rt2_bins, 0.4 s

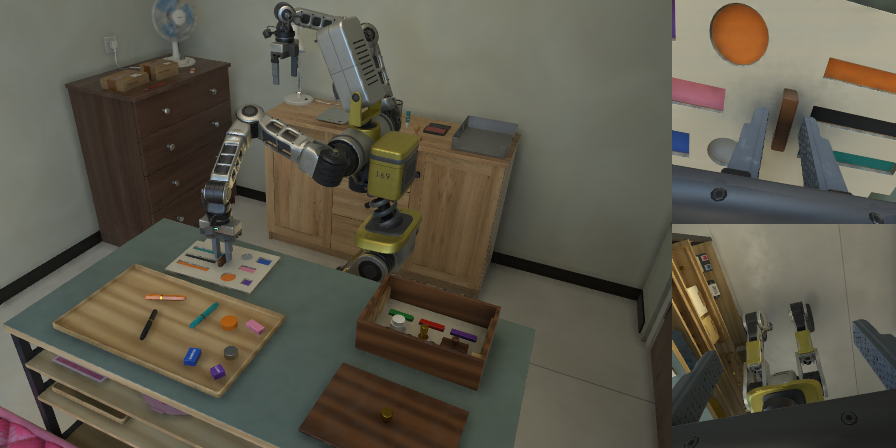R 390 -103 1246, 0 0 -100, 0 -100 0, 110. L 277 452 866, 0 0 -100, 100 9 0, 27. Base. Camera -554 1466 1747, 36 -78 -51, -90 -44 4

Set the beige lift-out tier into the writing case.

0 128 128 128 128 128 128 0 128 128 121 128 128 128 192 128 128 128
